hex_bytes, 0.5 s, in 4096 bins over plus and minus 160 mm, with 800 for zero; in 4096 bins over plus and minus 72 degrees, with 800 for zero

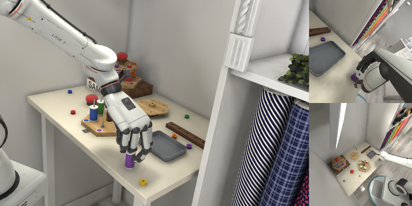R -11 530 801, -1 100 0, 80 0 -59, 35, tips 22 37 177, 34 94 178, 9 93 178, -14 58 93, -30 56 85. Camera 587, 5 41 91, 99 -12 0

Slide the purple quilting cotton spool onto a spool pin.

805808830800800800ED67F68148028017818028007C47F6800800800800800800
